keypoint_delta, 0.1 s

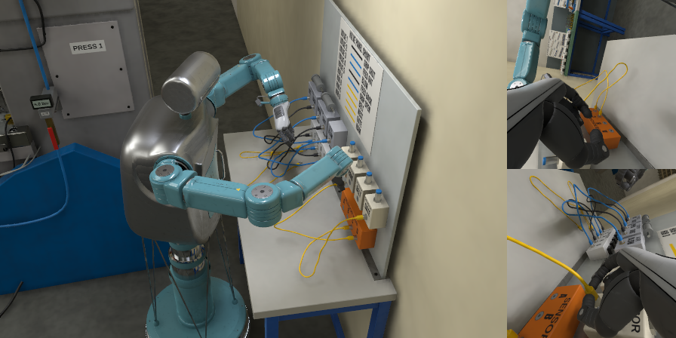R 265 1037 1250, 37 93 7, -18 0 98, 2, tips 18 34 106, 20 58 107, 6 45 63. L 119 978 1431, 50 87 -6, 11 0 99, 12, tips 18 -28 107, 18 -66 107, 7 -44 74. Base. Camera 1245, -1 61 79, 100 2 0

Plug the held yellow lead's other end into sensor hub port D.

R507500507498501502500501493t501507497i501492496m500500500 L500500500t501501500m500500500 B500500500
